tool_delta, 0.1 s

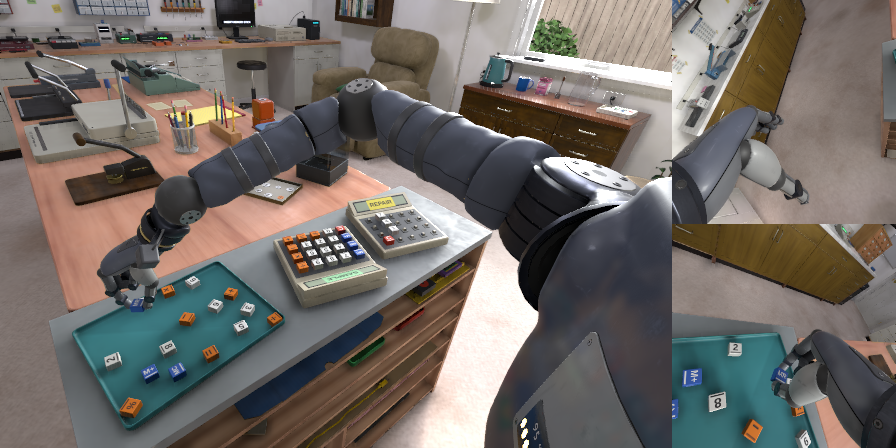R -315 468 440, 0 100 0, -100 0 -6, 6, tips 15 31 124, 15 62 125, 7 44 70, -10 40 62, -21 39 56. L -258 240 -26, 0 100 0, 98 0 -19, 96, tips 15 12 123, 21 -106 124, 4 -106 125, -13 -107 122, -28 -104 102. Base. Camera 534, 3 55 84, 100 -6 0

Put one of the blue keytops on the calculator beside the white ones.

R471456491500500513494t501514496i502486496m500500497r500500497l500500498 L501500500 B500500500
